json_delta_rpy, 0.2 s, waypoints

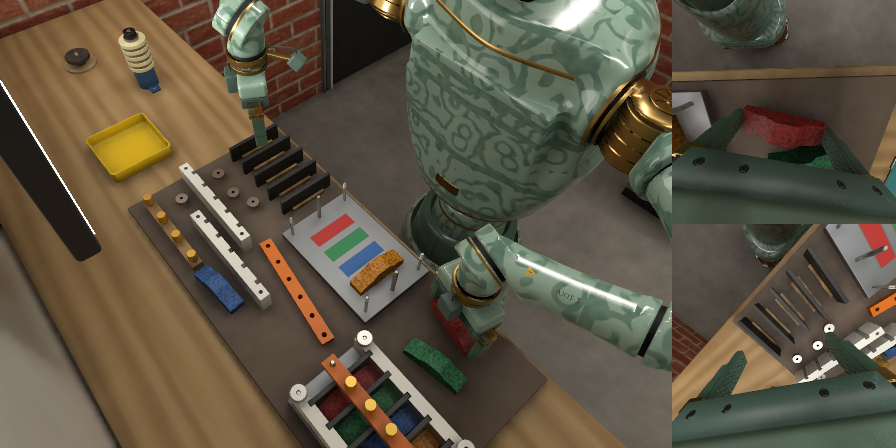R 397 -297 954, 0 0 -100, 51 86 0, 110. L 370 212 841, 0 0 -100, 26 97 0, 105. Base. Camera 737 325 1597, -37 -43 -82, -76 65 1

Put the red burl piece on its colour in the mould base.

{"right": {"position": {"x": 0.6, "y": -0.7, "z": -0.2}, "rotation": {"roll": -0.3, "pitch": -0.3, "yaw": 0.4}}, "left": {"position": {"x": 1.1, "y": -16.2, "z": 60.0}, "rotation": {"roll": -0.1, "pitch": 0.4, "yaw": -4.8}, "grip": 0.91}, "base": {"forward": 0.0, "left": 0.1, "turn_left": 0.1}}
